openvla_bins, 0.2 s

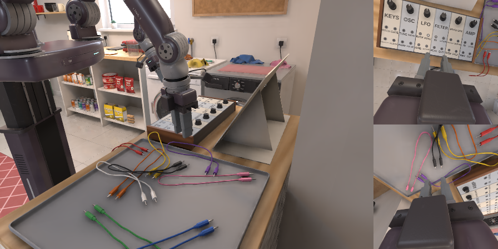R -10 16 675, 11 88 47, -62 -31 72, 26. L -67 -168 993, 48 87 10, -52 37 -77, 30. Base. Camera 1286, -3 -91 -42

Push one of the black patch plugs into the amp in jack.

130 157 143 128 128 128 72 128 128 128 128 128 128 81 128 128 128
